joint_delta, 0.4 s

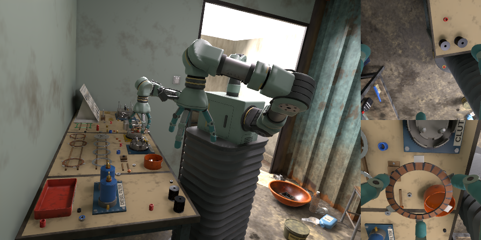R joints 101 78 -87 133 -120 120 63, 328 -355 181, 0 1 -100, -67 74 1, 94, tips 0 -56 147, 48 27 147, -47 27 147. L joints 123 37 -100 89 -108 125 -82, 495 215 343, 0 0 -100, 0 -100 0, 142, tips 0 82 147, 71 -41 147, -71 -41 147. Torso joints 391. Base. Camera 937 683 550, -63 -73 -24, -77 62 13

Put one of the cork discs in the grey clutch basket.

R486679481492449507320485t500516499i478487497m522487497 L500499499498500500499500 B500500500
